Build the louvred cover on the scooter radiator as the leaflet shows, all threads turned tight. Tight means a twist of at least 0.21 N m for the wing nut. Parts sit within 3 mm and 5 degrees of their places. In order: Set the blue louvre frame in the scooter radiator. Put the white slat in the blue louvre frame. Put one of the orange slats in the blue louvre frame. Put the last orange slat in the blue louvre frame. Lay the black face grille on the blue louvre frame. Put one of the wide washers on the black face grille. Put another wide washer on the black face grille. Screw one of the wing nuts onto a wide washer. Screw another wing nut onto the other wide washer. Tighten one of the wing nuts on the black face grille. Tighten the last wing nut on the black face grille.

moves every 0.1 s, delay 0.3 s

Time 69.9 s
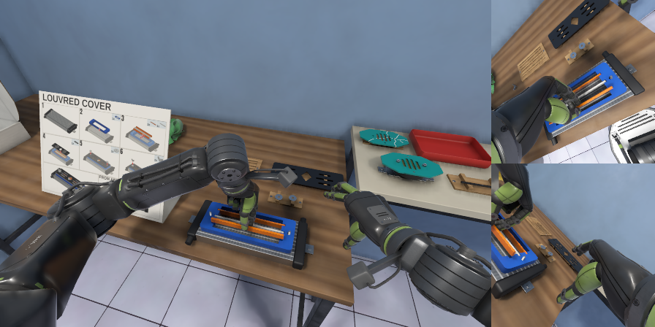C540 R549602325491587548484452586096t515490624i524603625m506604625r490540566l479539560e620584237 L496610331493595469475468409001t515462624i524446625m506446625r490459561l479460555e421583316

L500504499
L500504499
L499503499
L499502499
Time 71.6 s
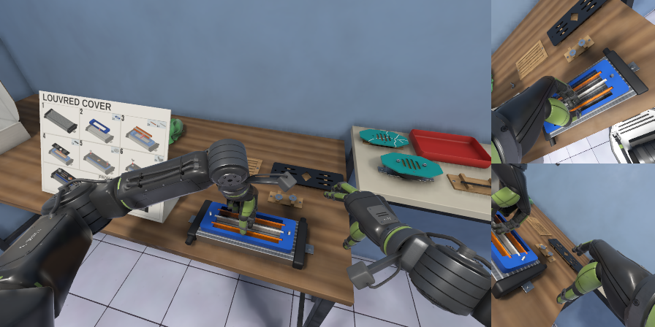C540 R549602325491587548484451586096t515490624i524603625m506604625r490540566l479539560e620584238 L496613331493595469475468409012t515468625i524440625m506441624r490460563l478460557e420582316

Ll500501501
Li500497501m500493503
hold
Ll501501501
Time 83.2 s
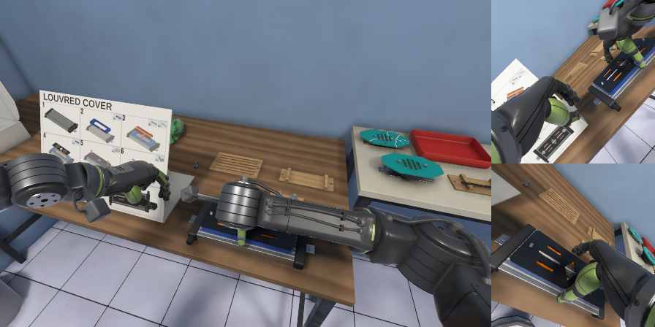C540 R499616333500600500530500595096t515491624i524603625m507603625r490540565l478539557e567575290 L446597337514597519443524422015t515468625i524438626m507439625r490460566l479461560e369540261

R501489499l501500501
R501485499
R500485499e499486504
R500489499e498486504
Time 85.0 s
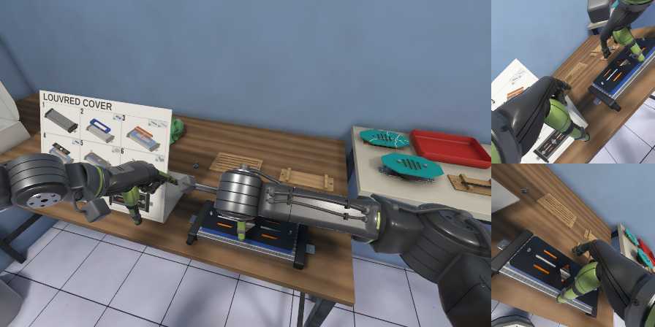C540 R499610333500600500530500595096t515491624i524603625m507603625r490541566l479539560e567570291 L446597337514597519443524422072t515512623i515394624m506457575r490460566l479461560e369540261

Rt500498499i494502499m498460486
Rt500498499i493502499m499447464
Rt500498500i494502499m501459454
Ri497501499m501481465
hold
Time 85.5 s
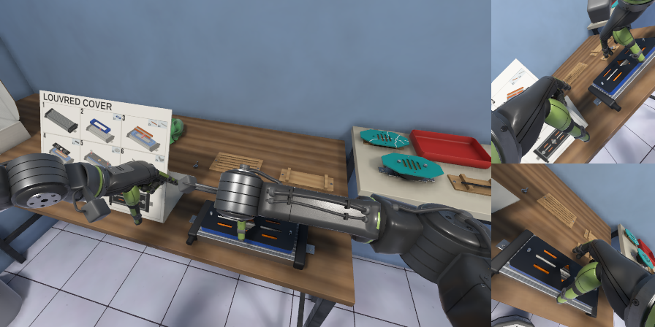C540 R499610333500600500530500595084t515489623i520604625m505573618r490541566l479539560e567570291 L446597337514597519443524422071t515512623i515395624m506457574r490460566l479461560e369540261

Rm500499495
hold
R503495499t500511501i500489500 L507500501500502500500t500489501i500511501
R505488499500498500500t500516501 L518501505499506501500
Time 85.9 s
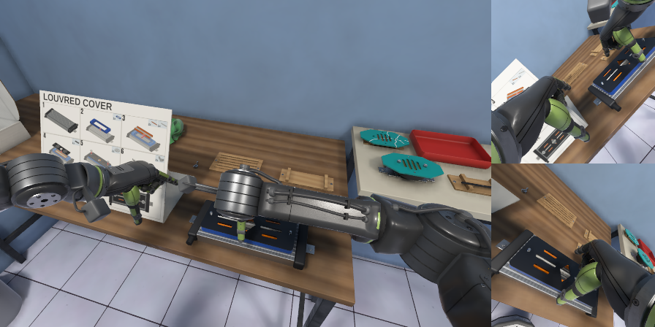C540 R499610333500600500530500595069t515488623i515602625m506543576r490541566l479539560e567570291 L446597337514597519443524422071t515512623i515395624m506457574r490460566l479461560e369540261

R515487501500492500500t500514499i500490499 L531503511499510503500t500487501i500513500
R530494503499483500500t500510494i500490488 L542505516499514504500t500490497i500513489
R542499504499477500500t500511486i500488482 L549505518498516504500t500489490i501514484
R546500504500475501500t501511485i501490485 L552504519498517504500t501488483i501511485
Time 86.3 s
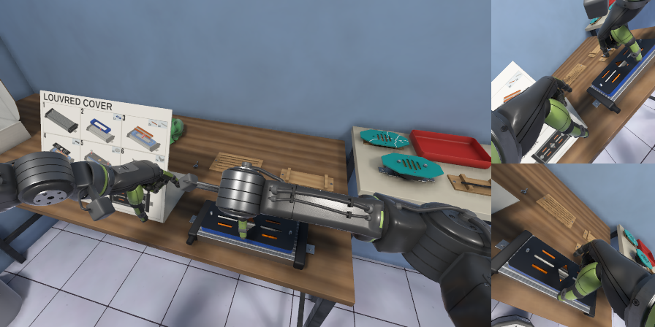C540 R501607333500600501527500596052t515500624i515591625m506543575r490541566l479539560e571569291 L451597339514597517438523425056t515502624i515405625m506457574r490460566l479461560e370547270

R546500504500475501500t501511488i501491493e554497471 L553505519498517504500t501491485i502510492
R545500503500474500500t500505496i500501500m500500499e548494469 L552505518498517504500t501489491i501505497
R545499504500474500500t500506497i501495498m500500498r500500499l500500499 L551505517499517504500t501491497i501505499
R545499504500474500500t500501499i500498499m500500499r500499500 L552505517499518504500t500499499i500503499m500500499l500500499
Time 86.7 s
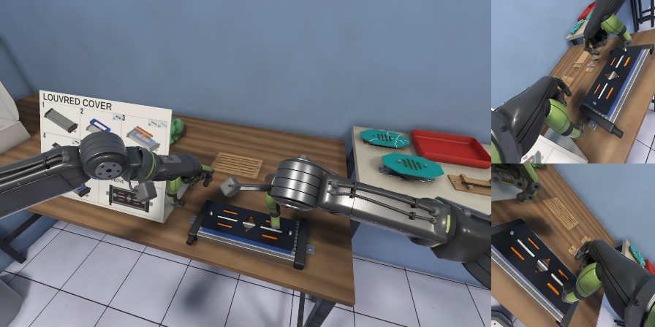C540 R518607334500600500494500600030t516515610i516577608m506543575r490541566l479539560e594568280 L472600347511599511420516442032t516487612i516423609m506457574r490460566l479461560e384570293

R546500504500474500500t500504498i501494498m500500499r500500499l500500499 L552506518498518504500t499500500i500502500m500499500l500499500
R546500504500474500500t500505499i501494499m500500497r500500497l500500497 L552507518498518504500t500499500m500500501
R545500504500475500500t500502500i500499500m500500501r500500501l500500501 L551510518499518504500m500500501
R541500504500476499500t500499500i500499500m500500501r500500501l500500501 L548514517499518503500t500500499i500502500m500501500
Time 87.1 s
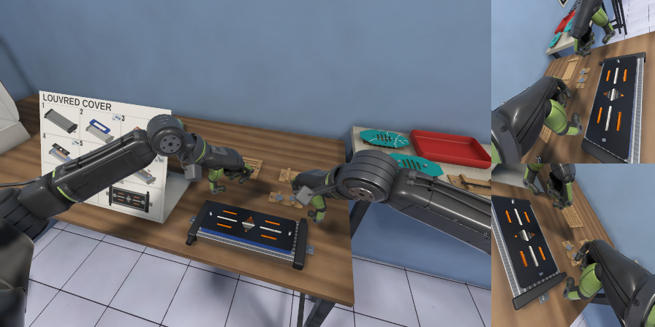C540 R537607336500600500456500590022t516520606i517572607m506543573r490540566l479539559e610566266 L494603355507600505407508464022t517479606i517429607m506456574r490460566l479461559e408578311

R534499503500480499500t501499501i500502501m500500502r500500502 L538518513499513502500t500499499m500500497r500499498l500500498
R524499501500485500500i500501501 L524520508500506501500t500499500i500501500m500500499r499500500l500501500
R513499499500491500500 L510516504i500499500m500500501r500500501
hold
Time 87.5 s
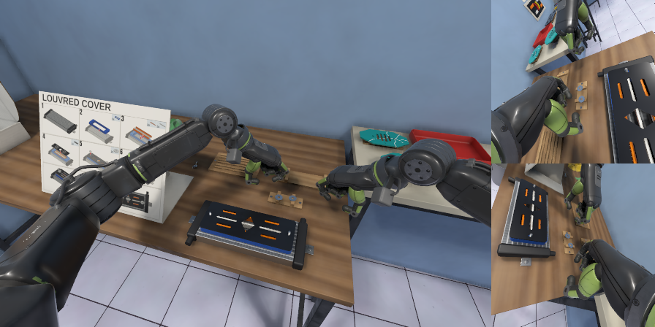C540 R556608339500600500428500569019t516523606i517569607m506543573r490540566l478539559e614566260 L515609362501600500400501491020t517478606i517430607m506457574r490460566l479460560e432578320

Lm500500501
R499499500 L499499499
hold
hold
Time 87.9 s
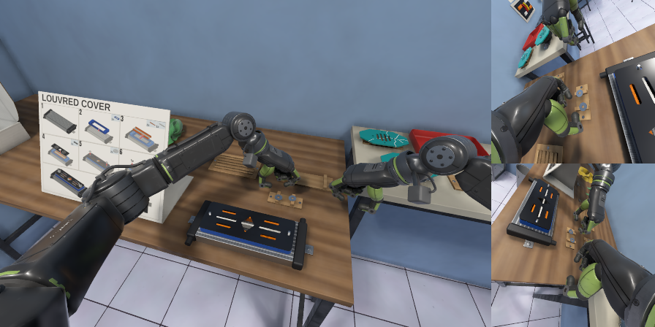C540 R561608339499600500421500561019t517523607i517570608m506543574r490540566l478539559e615566259 L519614364500600500400500494019t517477606i517430607m506457575r490460566l479461560e436580320

hold
hold
hold
R499499499 L498499500
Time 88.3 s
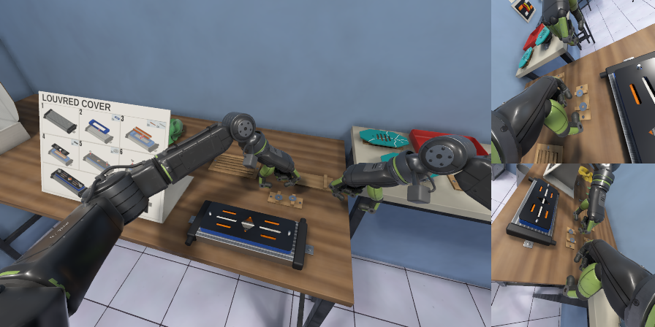C540 R561608339500600500421500561019t517523607i517570608m506543574r490540566l478539559e614566259 L519614364500600500400500493019t517477606i517430607m506457575r490460566l479461560e436580320

R498499499
hold
L499498499
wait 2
L502507498
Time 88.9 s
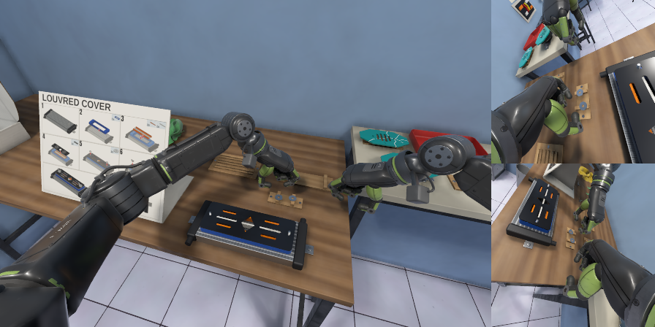C540 R561608339500600500421500561019t517523607i517570608m506543574r490540566l478539559e614566259 L519614364500600500400500493019t517477606i517430607m506457575r490460566l479461560e436580320

L503515497
L503518497499500500500e503505499
L502516498
L501514499
L500512499
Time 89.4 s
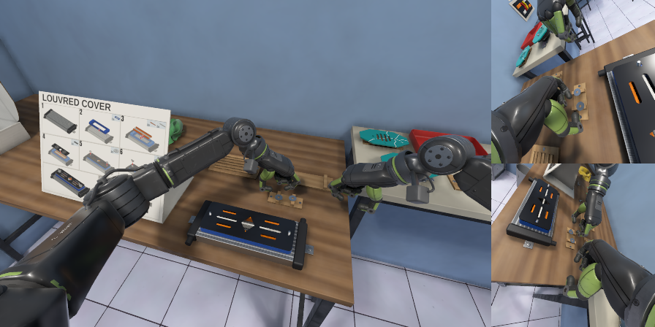C540 R561608339500600500421500561019t517523607i517570608m506543574r490540566l478539559e614566259 L520620364500600500400500493019t517477606i517430607m506457575r490460566l479461560e436582320

L499507499
hold
hold
hold
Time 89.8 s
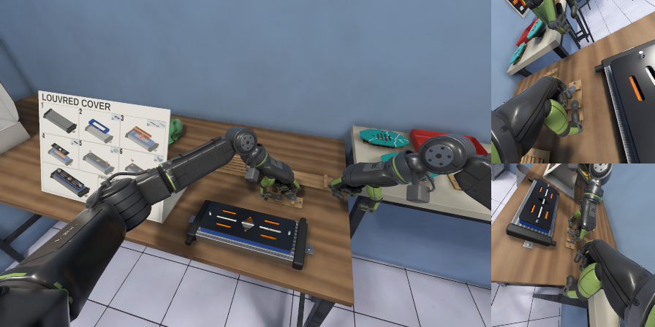C540 R561607339500600500421500561019t517523607i517570608m506543574r490540566l478539559e614566259 L520625364500600499400500493019t517477606i517430607m506457575r490460566l479461560e437584319

Lt500498500i500502500
Lt501495500i501505500
hold
Li500505500
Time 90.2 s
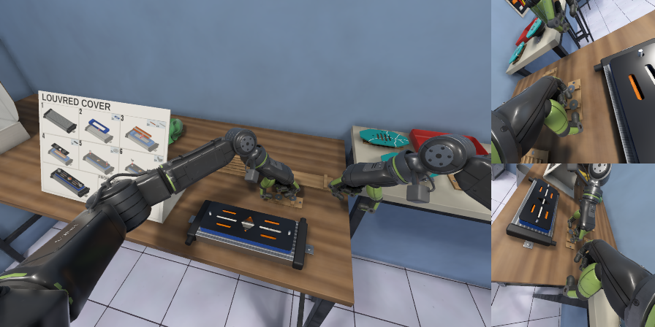C540 R561607339500600500421500561019t517523607i517570608m506543574r490540566l478539559e614566259 L520625364500600500400500493018t517477606i517430607m506457575r490460566l479461560e437584319

Lt500498500i500504500
Li500504500
Lt500498500i501505500
Lt500497500
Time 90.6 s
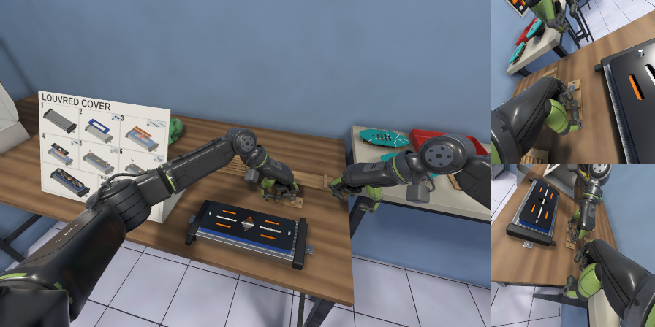C540 R561607339500600500421500561019t517523607i517570608m506543574r490540566l478539559e614566259 L520625364500600500400500493010t518472606i518436607m506457574r490460566l479461560e437584319

Lt500496500i500502500
Lt500499499i500501499m500500499r500500499
Lt500497498i500503498m500500497r500500497l501499498
hold
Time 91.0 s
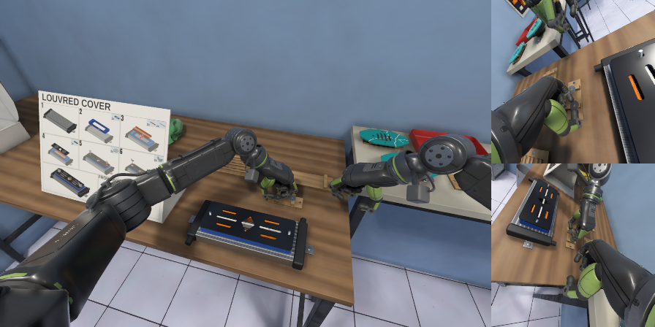C540 R561607339500600500421500561019t517523607i517570608m506543574r490540566l478539559e614566260 L520625364500600500400500493007t517470607i518439608m506457574r490460566l479461560e437584319

Lt501497499i501504499m500500497r500500497l501500497
Lm500500497r500500497l500500497
Lm500500497r500500497
Lt500498499m500500497r500500497l500500498
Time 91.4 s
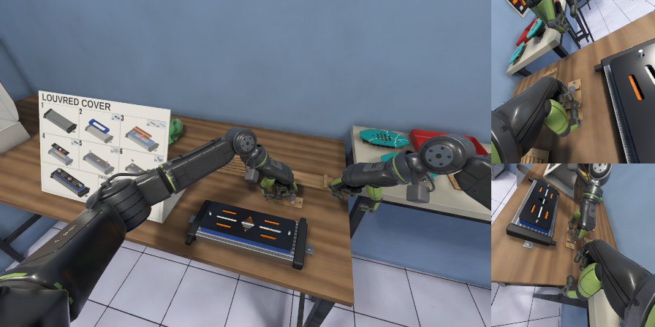C540 R561607339500600500421500561019t517523607i517570608m506543574r490540566l478539559e614566260 L520625364500600500400500493006t517469606i518439607m506457571r490460563l479461557e437584319

R494500503 L499496499m500500497r500500497l500499498
R485501509 L499489499
R476502516500499500500 L497480498i500504498m500499497r500499498l500499498
R469502521e478498526 L493473497
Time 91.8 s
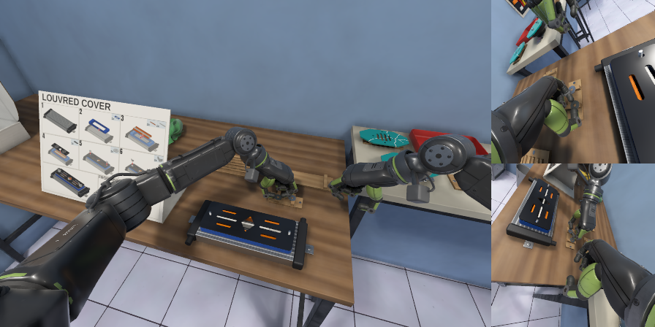C540 R560608340499600500421500561019t517523607i517570608m506543574r490540566l478539559e614566260 L520624364500600500400500493005t518468606i519439608m506457567r490460560l479460554e437583319

R464502524501500499500 L481472491500495500500
R463502525501500499500 L466476484500489500500r499498499l500499500
R464506523 L455485479500485501500
R467509522 L452492478500484501500
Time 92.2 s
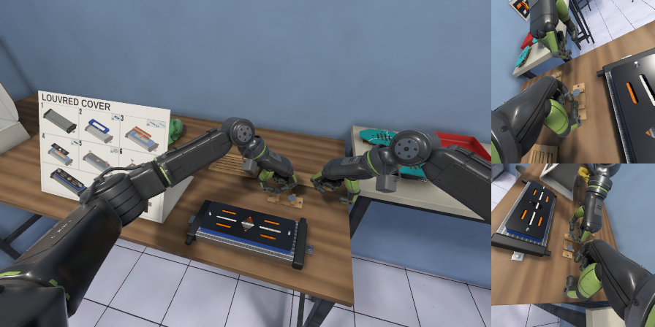C540 R548609348500600500420500560019t517523607i517570608m506543574r490540566l478539559e605566271 L516614362500600500400500490006t518468607i518439608m506456565r491459558l478459552e431580319

R476512516501500500500 L452497477499485500500
R487514509 L453499477499485500500
R496511503 L454499477500484501500
L455500478500483501500
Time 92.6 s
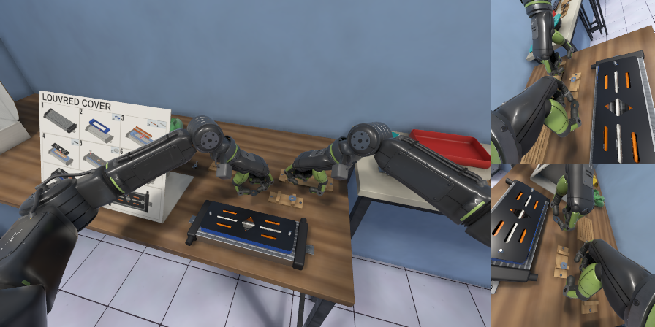C540 R535613358500600500420500560019t517523607i517570608m506543574r490540566l478539559e593568280 L497611353500600500405500468006t518468607i518439608m506456565r490457557l478459552e409579311

R501499499 L462502481499487501500
L472505486499493501500
L486504492499497500500
L495502497
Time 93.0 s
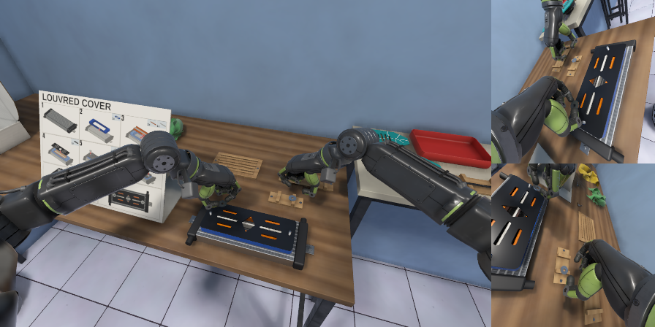C540 R533616359500600500420500560019t517523607i517570608m506543574r490540566l478539559e591569281 L477611344500600500415500447006t518468607i518439608m506456565r490457557l478459552e389574298

L500500499500500501500
L501499499
hold
hold
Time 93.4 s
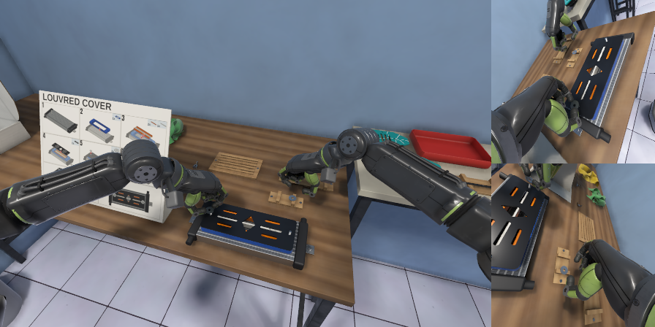C540 R533616359500600500420500560019t517523607i517570608m506543574r490540566l478539559e591569281 L473613343500600500417500444006t518468607i518439608m506456565r490457557l478459552e386573295

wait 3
R501499499 L502499499
hold
hold
R499509499
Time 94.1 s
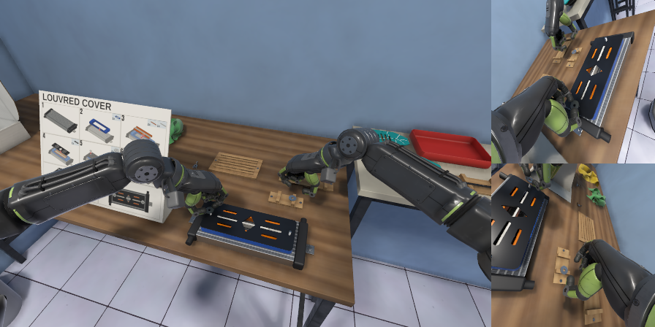C540 R533616359500600500420500560019t517523607i517570608m506543574r490540566l478539559e591569281 L474613342500600500417500445006t518468607i518439608m506456565r490457557l478459552e386573295

R497519499
R497523499
R499519500
R500511499e498503500
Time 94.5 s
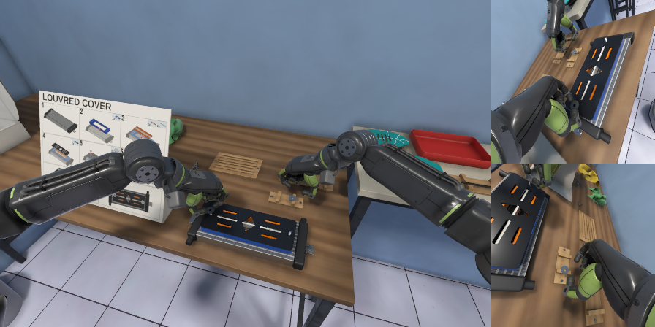C540 R533621359500600500420500560019t517523607i517570608m506543574r490540566l478539559e590572281 L474613343500600500417500445006t518468607i518439608m506456565r490457557l478459552e387573295

hold
hold
hold
R501499499t500505500i500495500 Li501505497
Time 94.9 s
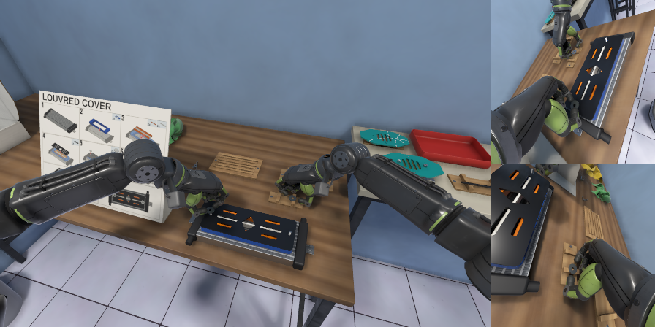C540 R532626359500600500420500560019t517523607i517570608m506543574r490540566l478539559e589574281 L474613342500600500417500444006t518468607i518439608m506456565r490457557l478459552e387573295

hold
Ri500495500
Rt500502500i500495500
Rt500502500i500495500
Rt500502500i500495500
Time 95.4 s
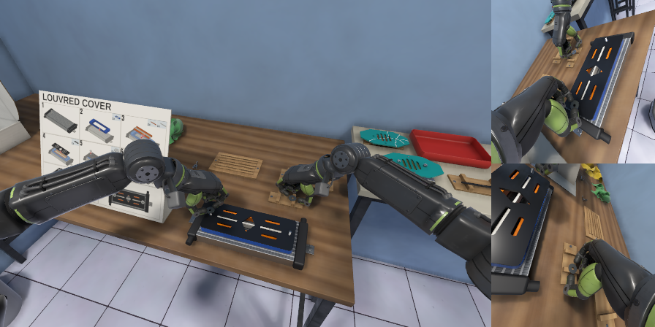C540 R532626359500600500420500560013t517527607i517566608m506543574r490540566l478539559e589574281 L474613343500600500417500445006t518468607i518439608m506456565r490457557l478459552e387573295

Rt500503500i500495500
Rt500503500i500495500
Rt500500499i500498499
Rt501502498i501497497m500500499r500500498l501500499
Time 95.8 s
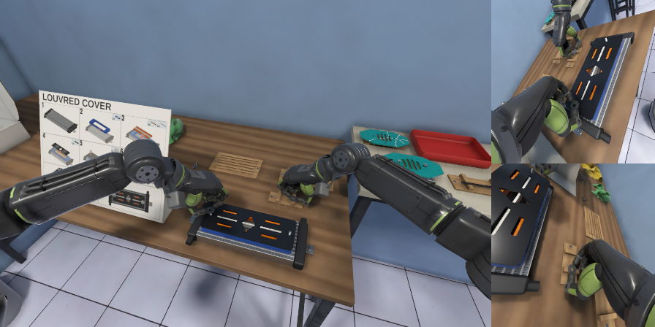C540 R532626359500600500420500560007t517530607i518561608m506543574r490540566l478539559e589574281 L474613343500600500417500444006t518468606i518439608m506456565r490457557l478459552e387573295

Rt501503498i501496497m500500497r500500497l501500497
Rt501505498i501495498
Rt500504498m500500497r500500497l501500497
Rm500500497r500500497
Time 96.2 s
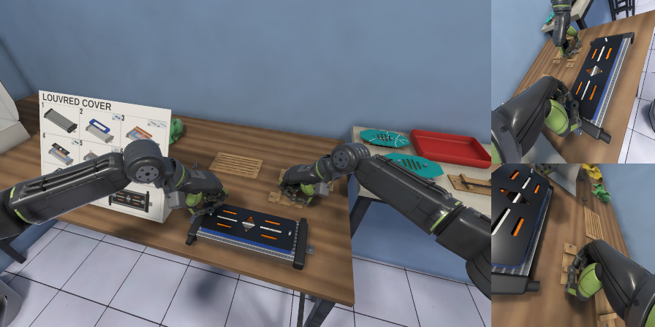C540 R532626359500600500420500560007t518530607i518561608m506543573r490540565l479539559e589574281 L474613343500600500417500444006t518468606i518439608m506456565r490457557l478459552e387573295

Rm500500497l500500498
R500495499m500500497r500500497l500500498
R500489499
R500482498m500500497r500501498l500501498
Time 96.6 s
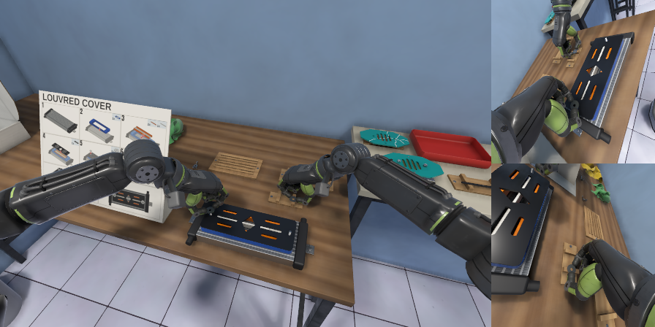C540 R532626359500600500420500560006t518530607i518561609m506543569r490540561l479539555e589574281 L474613343500600500417500445006t518468606i518439608m506456565r490457557l478459552e387573295

R500476496
R498473487500504500500
R495473474500512500500t499503498i501494497m500501499r500501499l500501499
R492480462500518500500
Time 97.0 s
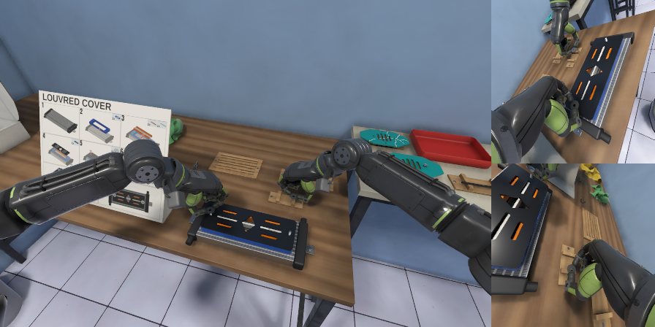C540 R532621359500600500420500560006t518531607i518561609m506543566r490540559l479540553e590571281 L474613342500600500417500445006t518468606i518439608m506456565r490457557l478459552e387573295

R490490454500521501500
R489498450500523501500e520495485 Lt499499499
R488501451499523501500e512499490
R489502459499519501500
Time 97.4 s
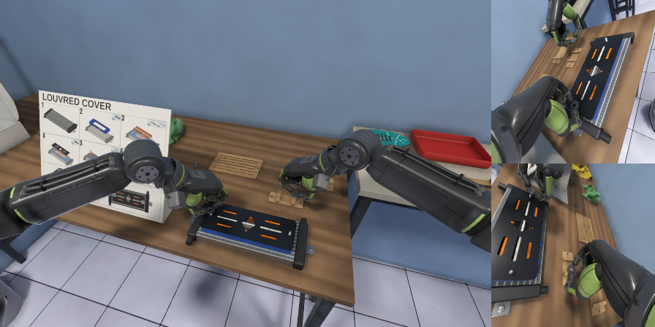C540 R529611347501600501433500574007t518531607i518561609m506544564r490541558l478541552e601567275 L474613342500600500417500445006t518468606i518439608m506456565r490457557l478459552e386573295

R493505472500512500500
R496505483500506500500
R499502492
R500500497499501500500
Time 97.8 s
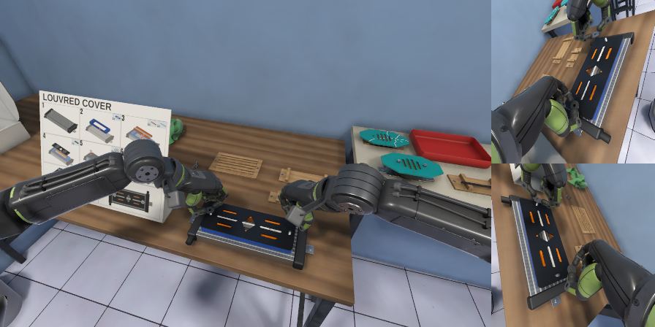C540 R525612329500600501458499591007t518531607i518561609m506544564r490541558l478541552e604568272 L474613343500600500417500444006t517469607i518439608m506456565r490457557l478459552e387573295

hold
hold
hold
R501500499 L501500500
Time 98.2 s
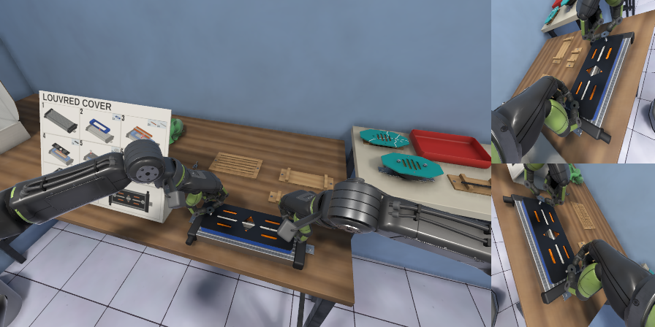C540 R524614326500600500462500592007t518531607i518561609m506544564r490541558l478541552e604568272 L474613343500600500417500444006t517469607i518439608m506456565r490457557l478459552e387573295

R501502499 L501502500
R501504499 L501503500
R501504499 L500503500
R501503499 L500502499
R501502499 L500502499
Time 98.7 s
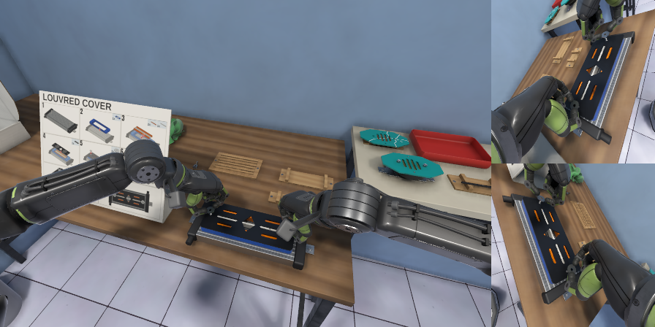C540 R524614326500600500462500592007t518531607i518561609m506544564r490541558l478541552e604569272 L474614343500600500417500445006t517469607i518439608m506456565r490457557l478459552e387574295

R501502499 L501502499
R501502499 L501502499
R501502499 L501502499
R500503499 L501502499
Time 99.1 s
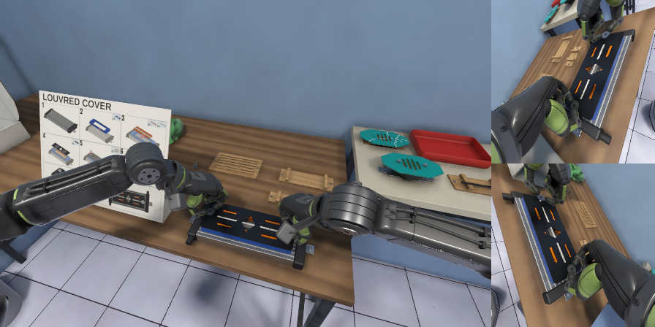C540 R524616326500600500461500592007t518531607i518561609m506544564r490541558l478541552e604570271 L474615343500600500417500444006t517469607i518439608m506456565r490457557l478459552e387574295

R500502499 L501502499
R500501498
hold
hold
